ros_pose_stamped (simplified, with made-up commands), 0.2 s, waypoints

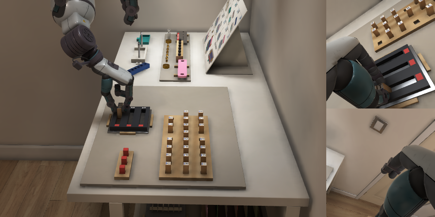R 669 -182 522, 0 0 -100, 100 0 0, 119, tips 21 -14 152, 30 130 154, 6 130 155. L 546 324 58, 0 1 -100, -96 -28 -1, 2, tips 22 -42 153, 25 -72 155, 9 -56 79. Camera 984 -1036 768, -19 87 -45, 98 21 -1
right_pose: {position: {x: 0.6693, y: -0.1825, z: 0.5219}, orientation: {x: -0.707, y: -0.707, z: 0.000, w: 0.000}}
right_gripper: {position: 0.1190}
right_thumb: {thumb_x: 0.0213, thumb_y: -0.0136, thumb_z: 0.1519}
right_index: {index_x: 0.0300, index_y: 0.1296, index_z: 0.1536}
right_middle: {middle_x: 0.0057, middle_y: 0.1303, middle_z: 0.1545}
left_pose: {position: {x: 0.5464, y: 0.3241, z: 0.0577}, orientation: {x: -0.800, y: 0.600, z: 0.003, w: 0.006}}
left_gripper: {position: 0.0017}
left_thumb: {thumb_x: 0.0223, thumb_y: -0.0418, thumb_z: 0.1527}
left_index: {index_x: 0.0249, index_y: -0.0723, index_z: 0.1548}
left_middle: {middle_x: 0.0089, middle_y: -0.0556, middle_z: 0.0787}

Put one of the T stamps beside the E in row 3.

right_pose: {position: {x: 0.6690, y: -0.1821, z: 0.5220}, orientation: {x: -0.707, y: -0.707, z: 0.000, w: 0.000}}
right_index: {index_x: 0.0300, index_y: 0.1295, index_z: 0.1536}
right_middle: {middle_x: 0.0057, middle_y: 0.1302, middle_z: 0.1545}
left_pose: {position: {x: 0.5460, y: 0.3245, z: 0.0573}, orientation: {x: -0.800, y: 0.600, z: 0.003, w: 0.006}}
left_gripper: {position: 0.0019}
left_thumb: {thumb_x: 0.0223, thumb_y: -0.0409, thumb_z: 0.1526}
left_index: {index_x: 0.0249, index_y: -0.0724, index_z: 0.1549}
left_middle: {middle_x: 0.0089, middle_y: -0.0548, middle_z: 0.0793}
